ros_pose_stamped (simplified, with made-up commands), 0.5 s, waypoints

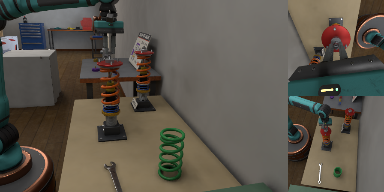R 542 -355 391, 0 0 -100, -100 9 0, 18. Camera 193 -1256 529, 47 82 -33, 87 -49 3
pose: {position: {x: 0.5422, y: -0.3551, z: 0.3914}, orientation: {x: 0.675, y: -0.737, z: 0.000, w: 0.001}}
gripper: {position: 0.0182}

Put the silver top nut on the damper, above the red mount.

pose: {position: {x: 0.5407, y: -0.3543, z: 0.3847}, orientation: {x: 0.256, y: -0.967, z: 0.000, w: 0.001}}
gripper: {position: 0.0133}
